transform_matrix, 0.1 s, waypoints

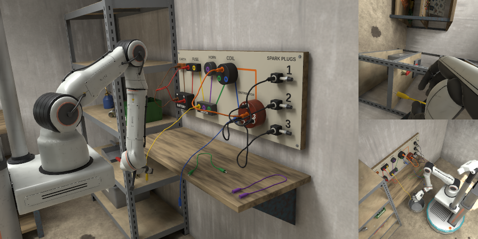R 462 298 683, 75 36 -55, -43 90 1, 17, tips 24 40 154, 24 94 157, 9 62 105, -14 57 94, -31 55 84. Base. Camera -118 -1049 1315, 49 83 -26, 85 -52 -7
matrix: -0.498 -0.426 0.755 0.462 -0.226 0.904 0.362 0.298 -0.837 0.010 -0.547 0.683; gripper: 0.017; thumb: 0.024 0.040 0.154; index: 0.024 0.094 0.157; middle: 0.009 0.062 0.105; ring: -0.014 0.057 0.094; little: -0.031 0.055 0.084
base: 0.000 0.000 0.000

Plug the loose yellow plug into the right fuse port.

matrix: -0.522 -0.402 0.752 0.479 -0.198 0.915 0.352 0.307 -0.830 0.035 -0.557 0.665; gripper: 0.018; middle: 0.008 0.063 0.105; ring: -0.014 0.057 0.093; little: -0.030 0.055 0.084
base: 0.000 0.000 -0.001
